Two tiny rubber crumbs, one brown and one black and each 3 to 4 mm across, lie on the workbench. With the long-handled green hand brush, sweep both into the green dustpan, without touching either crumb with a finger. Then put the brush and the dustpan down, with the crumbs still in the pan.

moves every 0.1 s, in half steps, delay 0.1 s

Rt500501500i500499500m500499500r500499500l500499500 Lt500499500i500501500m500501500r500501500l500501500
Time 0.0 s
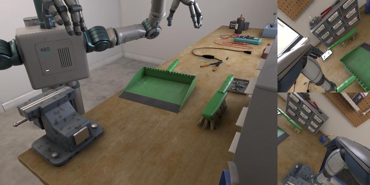C530 R457521359500600500581500442093t515490622i521603619m504605623r487605619l472601598e359502398 L542540449500600501418500558093t515510622i521397619m504395623r487394619l472398598e515557519

R506508498t500512500i500489503m500488500r500488500l500492504 L508506490497500499500t500488500i500511503m500512500r500512500l500508504
R516518492i500490503 L520516475492502495500r500512500
R529532486499502498500t500511500m500489500r500490499 L538528459486504490500t500489500m500511500r500510499
R540544481498502497500t500511500i500492502m500488500r500490499l501495502 L550536444481506489500t500488500i500510502m500512500r500510500l500505502
R547552481498502497500t500505500i500499500m500500499r500496500l501495502 L557542437477508486500t500489500i500511501m500512500r500512500l500506502
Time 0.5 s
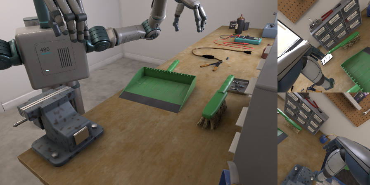C530 R462525357501600499581499441074t515503622i521593622m504592623r488592619l472594602e361502397 L548545442505600494420507559074t515497622i521408622m504408623r488408619l472406602e514559520

R550556478498502497500t501511500i500495501m500498500r500496500l500495502 L559544433474508486500t500491500m500510500r500511500
R551556476497504495500t500500499i500495500m500496500r500496500l500501500 L559544433474508486500t500494500r500504500l501504502
R551558476497504495500t500500499m500495500l500499501 L561544432474508486500t500496500i500504500m500503500r500503500l500503501
R551558479498502497500t500499500i500497500m500496500r500498500l500498501e540524484 L559548433477508486500t500501500m500503500l500507502
R550556478498502497500l500496501 L556552436478508488500t501487497i500512499m500506498
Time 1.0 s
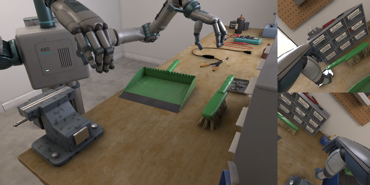C530 R476541351504600497579495439061t515509621i521585623m504585623r488585619l472589604e371506395 L564556423515595472427530561049t515485622i521419623m504421623r488419620l472414605e513563522

R550554478497502495500t500506500i500494500m500497500l500497501 L550556442482506490500t500499500i500501500m500501500
R545548481497502495500t501521497i499487500m500493499 L544560450486504493500t501486497i500507499m500503499
R535540485498502497500t500499500i500501500m500501500 L533556462t499505501i500495500m500497501
R526528488499502498500 L522546474494500499500
R515518493499502498500t499489501 L512530485
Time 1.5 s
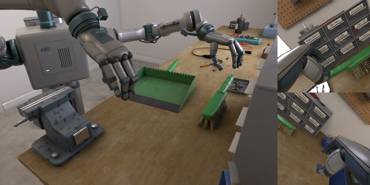C530 R487554346506600495578492438047t516518621i521579623m504582623r488585619l472586605e382512392 L575571409519590460432541561039t515478621i521424623m504423623r488420620l472419606e515563519

L504512495
R500500500 L500502500
hold
hold
L499512503
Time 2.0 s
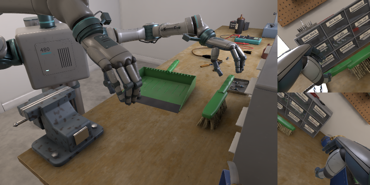C530 R489555345507600495578491438058t515511622i521584623m504584623r488585619l472586605e384514392 L577574408520589459432542560047t515483622i521421623m504421623r488420620l472419606e515562519

L501530509
L502542511
L502542506
L501530502
R500500500 L500514500
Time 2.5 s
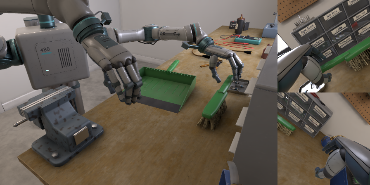C530 R489555345507600494578491438058t515511622i521584623m504584623r488585619l472586605e384514392 L577582410519589459432542560047t515483622i521421623m504421623r488420620l472419606e514565521

hold
Lt500498500i500501500m500502500r500501500l500505501
Lt500494500i500505500m500506500r500505500l500515501
Lr500505500
Li500505500m500506500r500505500
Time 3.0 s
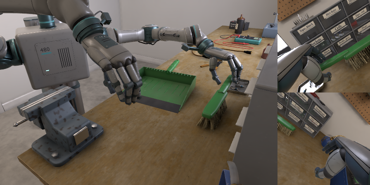C530 R489555345507600495578491438058t515511622i521584623m504584623r488585619l472586605e384514392 L577583410519589459432542560040t515480622i521424623m504425623r488423620l472429608e514565521

Lt500496500i500504500m500506500r500505500l501506500
Lt500496500i500504500m500506500r500505500
Lt500496500m500506500r500505500
Lt500495500i500503500m500506500r500506500l500504500
Lt500495500i500503500m500506500r500506500
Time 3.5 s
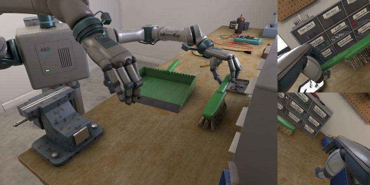C530 R489555345507600495578491438058t515511622i521584623m504584623r488585619l472586605e384514392 L577583410519589459432542560027t515474622i521430623m504434623r488431620l473437608e514565521

Lt500495500i500503500m500506500r500506500l500502500
Lt500500499i500503500m500501499r500506500l500498500
Lt500500499i500503500m500500499r500506500
L500500500i500504500r500506500
Lt501491498i500501500m500504499r500501500
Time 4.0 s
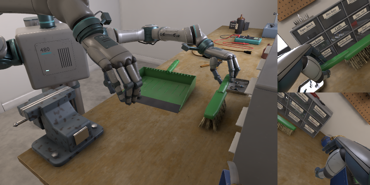C530 R489555345507600495578491438058t515511622i521584623m504584623r488585619l472586605e384514392 L577583410519589459432542560023t515474622i521434623m504437623r488441620l473437608e514565521

Lt502482495i500504499m500506499
Lt502476492i499508498m500507498
Li499510497m500508497r500502499
Li499511497m501509496r500506498
hold
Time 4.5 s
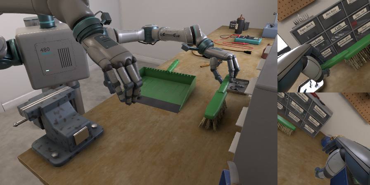C530 R489555345507600495578491438058t515511622i521584623m504584623r488585619l472586605e384514392 L577583410519589459432542560019t515470622i520435623m503438623r487440620l473437608e514565521

Lt502478492i500509498
L500500500500498500500m500508497
hold
hold
L499498498
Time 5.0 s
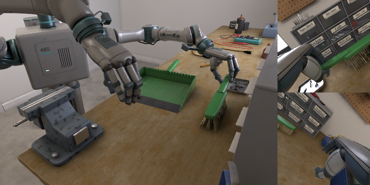C530 R489555345507600495578491438058t515511622i521584623m504584623r488585619l472586605e384514392 L577583410520589460432542560018t515471622i521435622m504439623r487441620l473437608e514565521

L489494483501504502500
L478492466503508505500
L470494453504510509500
R503502501 L465496449504512509500t501478492r501502499
R518506513 L460498445504512509500
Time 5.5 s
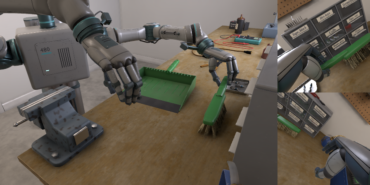C530 R489555345507600494578491438058t515511622i521584623m504584623r488585619l472586605e384514392 L571582402513591461433537565018t516471622i521435622m504440623r487443619l473437608e516562517

R538514526 L458500449505512508500
R561524539499500498500 L452500455505512508500
R575530550e561526520 L446500464503510505500
R581532555499498498500 L439500472502510503500
R580534554 L435500477501510502500t499478492i500510498m501508497r500501500
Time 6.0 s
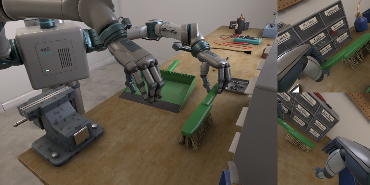C530 R503561354507600494578491438058t515511622i521584623m504584623r488585619l472586605e394517395 L558582390503593464439530573018t516470622i521435623m504440623r488443619l473437608e519556509

R569544544 L437500483498508501500
R556554535 L438500485498508501500
R537550521499500498500 L452504488500506500500
R522542512e518524503 L467506490
R510524505e507514496 L483506496501502502500
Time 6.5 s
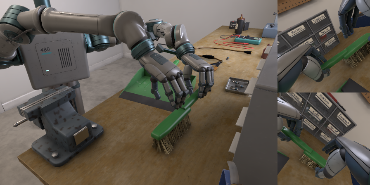C530 R518573364508599494578490439058t515511622i521584623m504584623r488585619l472586605e410528402 L543583386500593463443530577018t516470622i521435623m504440623r488443619l473437608e519556509

Re501504497
hold
Lt498479492
R501500497
R503508491500494500500
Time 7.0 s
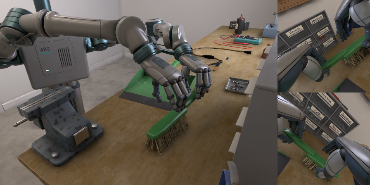C530 R519575364508599494578490439058t515511622i521584623m504584623r488585619l472586605e411529402 L541583386499593463443530577018t516470622i521435623m504440623r488443619l473437608e519555508

R505518485500488500500
R505526482500488500500
R505532485500490500500
R503532491
R502528496
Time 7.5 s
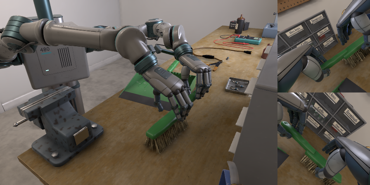C530 R520581361509599494583490446058t515511622i521584623m504584623r488585619l472586605e411534399 L541583386499593464443530577018t516470622i521435623m504439623r488442619l473437608e519555508

R500518500
hold
hold
R500500500t500505500i500495500m500495500r500495500l500496501
Lt497479492
Ri500495500m500495500r500495500l500496501
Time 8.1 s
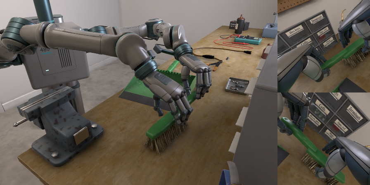C530 R520584361509599494583490446056t515512622i521583623m504583623r488583619l472585606e411535398 L541583386499593464443530577018t516470622i521435623m504439623r488442619l473437608e519555508

Ri500495500m500495500r500495500l500497501
Rt500501500i500495500m500495500r500495500l500497501
Rt500502500i500495500m500495500r500495500l500496501
Rt500503500i500495500m500495500r500495500l501495501
Rt500503500i500495500m500495500r500495500l501495501
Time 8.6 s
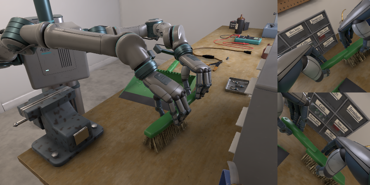C530 R520584361509599494583490446043t515517622i521574623m504575623r488575619l472579607e411535398 L541583386499593464443530577018t515470622i521435623m504439623r488442619l473437608e519555508

Rt500504500i500495500m500495500r500495500l500494500
Rt500505500i500494500m500495500r500495500
Rt500501500i500499500m500495500r500495500l500495500
Rm500495500r500495500l500493500
Rt500503500i500496500m500499500r500494500l500492500
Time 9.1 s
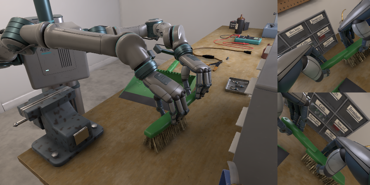C530 R520584361509599494583490446034t515519622i521569623m504567623r488567619l472570608e411535398 L541583386499593464443530577018t515470622i521435623m504439623r488442619l473437608e519555508

Rt501512498i500492499m500499499l500495500
Rt501520495i500488498m500497498
Rt502525493i499486497m500495498r500497499
Rr500496499
Rt501524493i499485497m500494498l500499500
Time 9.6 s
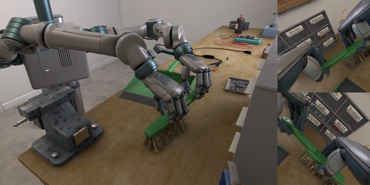C530 R520584361509599494583490446031t515520622i521568623m504566623r487563620l472563608e411535398 L541583386499593464443530577018t515470622i521435623m504439623r488442620l473437608e519555508

hold
hold
Lt499489497i500504499m500505498r500501500
Lt501500500i500499500m500499500r500501500
Lt500502500i500498500m500498500r500498500l500498500
Lt500504499i500496500m500496500r500496500l500495500
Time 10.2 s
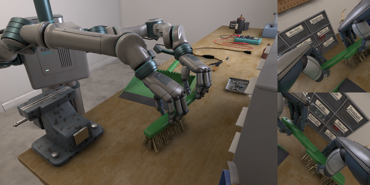C530 R520584361509599494583490446031t515520622i521568623m504565622r487562620l472562608e411535398 L541583386499593464444530577020t515472623i521434623m504438623r487441620l473437608e519555508

Lt499510499i500490500m500487500r500487500l500491500
Lt500510499i500489500m500487499r500484500l501491500
Lt500506500i500495500m500491500l500493500
Li500499500l500494499
Lm500499500
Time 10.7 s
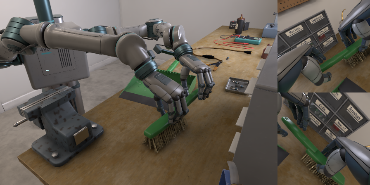C530 R520584361509599494583490446031t515520622i521568623m504565622r487562620l472562608e411535398 L541583386499593464444529577043t515482622i521424623m504424623r487425620l473425608e519556508

Lt500499500
L504488502
L514468507
L522446516
L528426529502498499500
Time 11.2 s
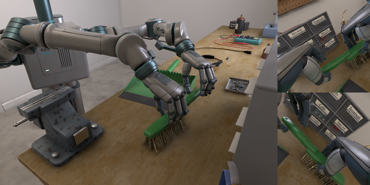C530 R520584361509599494583490446031t515520622i521568623m504565622r487562620l472562608e411535398 L543579387499593464444529577042t515481622i521424623m504424623r487424620l473422607e519555509

L522432550506494498500t500503500i500497500m500497500r500497500l500497499
L506454577511488498500
L488480593513484499500
L481494600514482500500
L478504599517482501500
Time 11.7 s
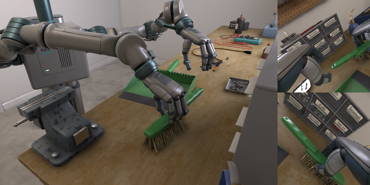C530 R520584361509599494583490446031t515520622i521568623m504565622r487562620l472562608e411535398 L546566405504596471436525573047t515484622i521421623m504421623r487421620l473419607e516559516

L477506601517482501500
L475504602518480503500
Rt500524493m501495499r501495498 L477504601518482503500e475532535
L478508599518484503500e472532537
L478514602517484504500e465534539
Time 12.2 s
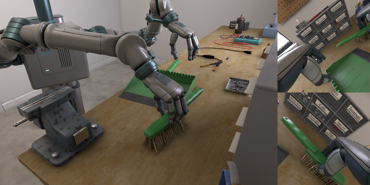C530 R520584361509599494583490446031t515520622i521568623m504565623r487562619l472562608e411535398 L540567433507599486425514564048t515484622i521421623m504421623r487421620l473419607e510570527

Rr500496499 L481522593514486503500
L485536581511490502500
L490544566
L494542547
L497528528503498501500
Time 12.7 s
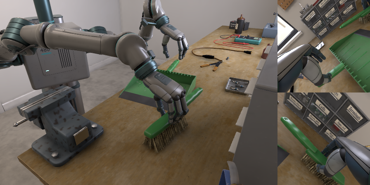C530 R520584361509599494583490446031t515520622i521567623m504565623r487563620l472562608e411535398 L536575455506600495419508558048t515484622i521421623m504421623r487421620l473419607e498582538

hold
L498504501
hold
hold
L501520502
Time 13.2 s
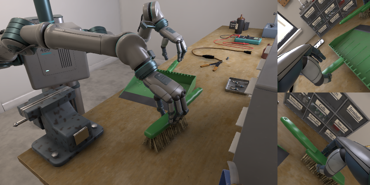C530 R520584361509599494583490446031t515520622i521567623m504565623r487563620l472562608e411535398 L535578458506600496418507557048t515484622i521421623m504421623r487421620l473419607e494586540

L503540505
L503546505
L501540502e477530501
L499524498
hold
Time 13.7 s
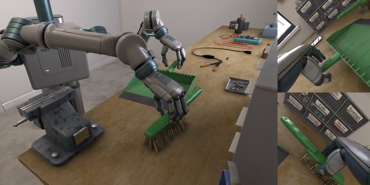C530 R520584361509599494583490446031t515520622i521567623m504565623r487563620l472562608e411535398 L536587458506600496418507557048t515484622i521421623m504421623r487421620l473419607e489591541

hold
Lt500494500i500505500m500505500r500505500l500505501
hold
Lt500495500i500505500m500505500r500506500l500505501
Lt500496500i500505500m500505500r500506500l500505501
Lt500497500i500504500m500505500r500506500l500505500
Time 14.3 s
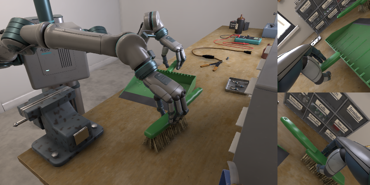C530 R520584361509599494583490446031t515520622i521567623m504565623r487563620l472562608e411535398 L536587458506600496418507557037t515478622i521426623m504426623r487426620l473424607e488592541

Lt500496500i500504500m500505500r500506500l500504500
Lt500496500i500504500m500505500r500506500l500504500
Lt500496500i500504500m500505500r500506500l500506500
Lt500496500i500505500m500505500r500506500
Lt500495500i500505500m500505500r500506500l500505500
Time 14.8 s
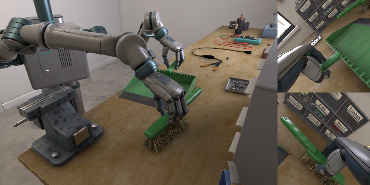C530 R520584361509599494583490446031t515520622i521567623m504565623r487563620l472562608e411535398 L536587458506600496418507557025t515473622i521433623m504434623r487436620l473432608e488592541

Lt500495500i500505499m500505500r500506500l500504500
Lt500500499i500501500m500505500r500501499l500505500
Lt500494498i500502499m500501499r500503499l500504500
Lt501485495i500506499m500502499
Lt502477492i500511498m500503498
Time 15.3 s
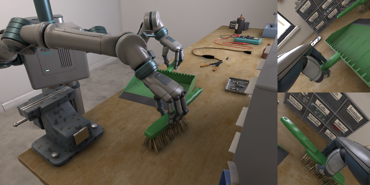C530 R520584361509599494583490446031t515520622i521567623m504565623r487563620l472562608e411535398 L536587458506600496418507557019t515472622i521437623m504439623r487441620l473439608e488592541

Lt502477492i499512498m500505498r501504499
Rt502524493i500486497m500495498r501495498 Li499513497m500506498l500501500
Lr501505498
Li500511497
Lr500504499
hold
R500496500
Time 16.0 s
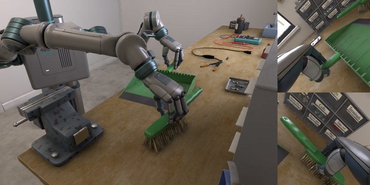C530 R520584361509599494583490446031t515520622i521567623m504565623r488562619l472562608e411535398 L536587458506600496418507557017t515470622i521438623m504439623r487441620l473441608e488592541

R498476504
R491452508500498500500
R480430513501492502500
R470426517502484503500 L500498500500502500500
R466452517503474505500 L501488490505504497500
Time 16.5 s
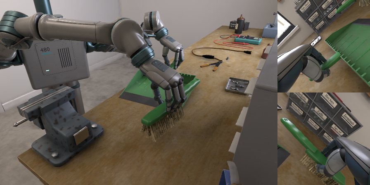C530 R518573363508600495586491449031t515520622i521567623m504565623r488562619l472562608e409531398 L536587458506600496418507557017t515470622i521438623m504439623r487441620l473441608e489592541

R465486515505468508500 L502476477510508494500
R465502513506464510500e471510462 L505476463512516492500
R465506513506464510500e475516464 L510482453508524495500
R464504514505464508500e479516468 L511490447503526498500
R466504517504464509500 L513496446499526498500
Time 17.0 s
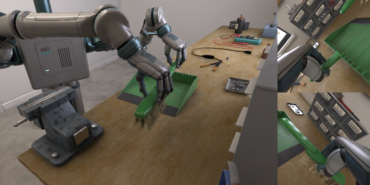C530 R508571367501600501597499477031t515520622i521567623m504565623r488562619l472562608e400529390 L538583450510599503428505569017t516470622i521438623m504440623r487442620l473441608e497585537

R466504517504466509500 L513498442499528498500
R465504515502466511500 L512498438500528500500
R464504514502464511500 L509500437500528500500t500477491
R463504517502464511500 L507498434499528498500
R464504518500464512500 L507498429499528498500
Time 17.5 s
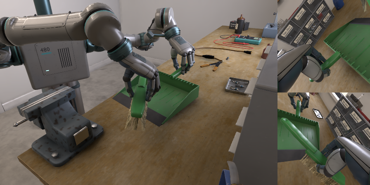C530 R498572371491600502599509511031t515520622i521567623m504565623r488562619l472562608e395532385 L541583433510600501448505585016t516470622i521438623m504440623r487442620l473441608e506577530

R466504517499466513500 L507498429497526499500
R466504517499464513500 L505498437497522499500
R466504517498464511500 L503498453499518498500
R464504518498466511500 L500498474
R464504518498466511500
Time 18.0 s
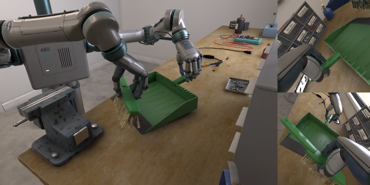C530 R488574376481598495588519543031t515520622i521567623m504565623r488562619l472562608e394533384 L542583417510599499466505594016t516470622i521438623m504440623r487442620l473441608e514566521

R464504518497466509500e496508493
R464506518495466510500 Lt499478491r501504499
R464506518495466510500
R466504517495468508500
R474502515495474508500
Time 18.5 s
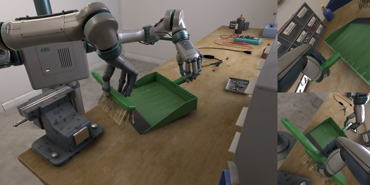C530 R478576380476596484568528568031t515520622i521567623m504565623r488562619l472562608e393534382 L542583416510599498466505594017t515470622i521438623m504439623r488442620l473441608e514565520

R480500510496482505500
hold
hold
R498498501501500502500
hold
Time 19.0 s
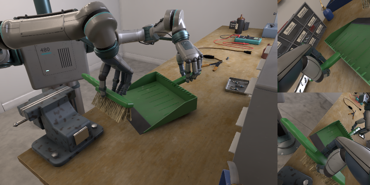C530 R475576382475595480559532574031t515520622i521567623m504565623r488562619l472562608e391534381 L542583416510599498466505594017t515470622i521438623m504439623r488442620l473441608e514565520

hold
R480502506499494503500
R455506512498486504500
R434510516497480507500e452498476
R428514518495478508500e449502476
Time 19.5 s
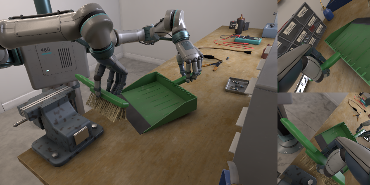C530 R469577383474594477553534578031t515520622i521567623m504565623r488562619l472562608e388533380 L542583416510599498466505594017t515470622i521438623m504439623r488442620l473441608e514565520

R447526513497482507500
R470536505
R488536500499496503500
R497528499
R501514502m500496499r500497499
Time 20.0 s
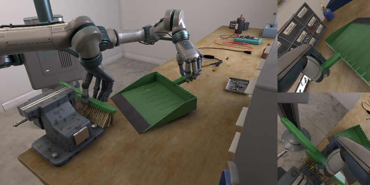C530 R459585385473592472543537582031t515520622i521567623m504565623r488562619l472562608e379535375 L542583416510599498466505594017t515470622i521438623m504439623r488442620l473441608e514565520

R499504503
hold
hold
R502500499500502500500
R510500501500508500500
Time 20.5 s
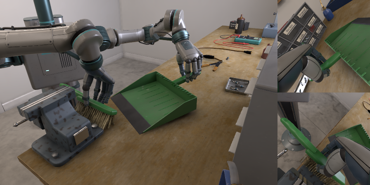C530 R459586386473592472543537582031t515520622i521567623m504565623r487563619l472562608e379536375 L542583417510599498466505594017t515470622i521438623m504439623r488442620l473441608e514565520

R517502504500516500500
R522502505500518500500
R522500505502518499500
R525500505502522499500
R527502504500524500500
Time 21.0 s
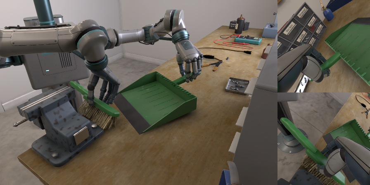C530 R463587387469592477554537575031t515520622i521567623m504565623r487563619l472562608e382535376 L542583416510599498466505594017t515470622i521438623m504439623r488442620l473441608e514565520

R525502505500524500500
R525500505500524500500
R525500505500524500500
R523502507499524498500
R523502509501516497500
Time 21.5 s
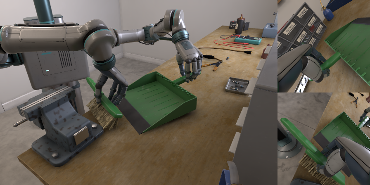C530 R470587388464592484570538560031t515520622i521567623m504565623r487563619l472562608e387533379 L542583416510599498466505594017t515470622i521438623m504439623r488442620l473441608e514565520

R525502513502506499500
R539502520
R547502525
R509502506
R469502484
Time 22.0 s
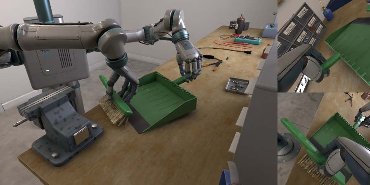C530 R479587393463592486573538557031t515520622i521568623m504565623r487563619l472562608e395533384 L542583417510599498466505594017t515470622i521438623m504439623r488442620l473441608e514565520

R484502489
R522504505
R553504509
R565500501
R565496494
